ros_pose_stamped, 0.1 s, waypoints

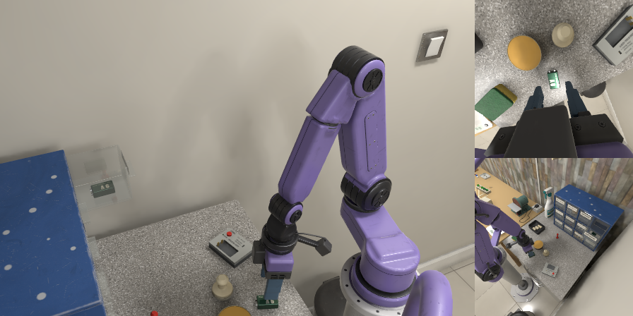R 217 58 73, 8 3 -100, 43 -90 0, 46. Camera 63 661 878, 28 -74 -61, -93 -36 1
pose: {position: {x: 0.2165, y: 0.0575, z: 0.0727}, orientation: {x: -0.975, y: -0.218, z: -0.041, w: 0.009}}
gripper: {position: 0.0457}

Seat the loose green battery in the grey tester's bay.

pose: {position: {x: 0.2166, y: 0.0578, z: 0.0739}, orientation: {x: -0.975, y: -0.220, z: -0.038, w: 0.009}}
